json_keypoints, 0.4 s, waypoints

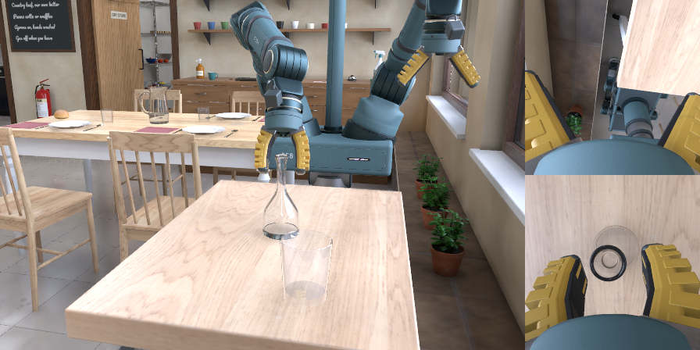R 768 -21 1007, 42 5 -91, 12 -99 0, 48. L 610 250 1144, 0 0 -100, 0 -100 0, 87. Camera 1618 147 1223, -94 -23 -26, -23 97 0
{"right": {"points": [718.3, -27.1, 1116.3, 764.2, 13.2, 1007.5, 772.5, -54.4, 1007.3]}, "left": {"points": [609.8, 250.4, 1264.1, 609.8, 196.9, 1144.1, 609.8, 303.9, 1144.1]}}

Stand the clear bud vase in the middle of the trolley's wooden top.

{"right": {"points": [700.3, -29.2, 1157.1, 743.9, 30.4, 1048.4, 757.0, -75.9, 1048.1]}, "left": {"points": [609.8, 250.5, 1264.2, 609.7, 196.9, 1144.2, 609.8, 304.0, 1144.2]}}
